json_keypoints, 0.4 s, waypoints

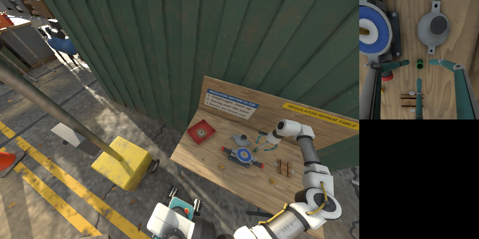R 686 -374 79, -1 0 -100, 84 -54 -1, 64, tips 0 -38 200, 33 19 200, -34 19 199. Base. Camera 121 21 943, 52 25 -82, 42 -91 -1
{"arm": {"points": [687.1, -374.6, 199.2, 650.4, -351.5, 79.8, 721.0, -396.6, 78.7], "thumb": [0.0, -38.3, 199.6], "index": [32.8, 18.7, 199.9], "middle": [-33.5, 19.4, 199.5]}, "base": [0.0, 0.0, 0.000]}

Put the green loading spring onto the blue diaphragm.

{"arm": {"points": [689.3, -376.3, 189.9, 653.6, -353.8, 70.0, 724.8, -398.5, 69.8], "thumb": [0.0, -38.5, 199.6], "index": [33.2, 18.8, 199.9], "middle": [-33.3, 19.5, 200.1]}, "base": [0.2, 0.0, 0.000]}
